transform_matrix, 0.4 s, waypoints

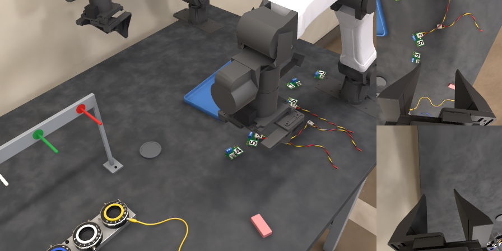R 405 -264 113, 3 0 -100, -37 93 -1, 61. L 398 295 112, -6 0 -100, -1 100 1, 75. Camera 871 606 652, -45 -56 -69, -74 67 -5
right matrix: -0.928 -0.371 0.026 0.405 -0.371 0.929 -0.004 -0.264 -0.023 -0.013 -1.000 0.113; gripper: 0.061
left matrix: -0.998 -0.006 -0.057 0.398 -0.006 1.000 0.005 0.295 0.057 0.005 -0.998 0.112; gripper: 0.075

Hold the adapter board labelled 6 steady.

right matrix: -0.656 -0.753 0.048 0.414 -0.754 0.656 -0.013 -0.217 -0.022 -0.044 -0.999 0.107; gripper: 0.054
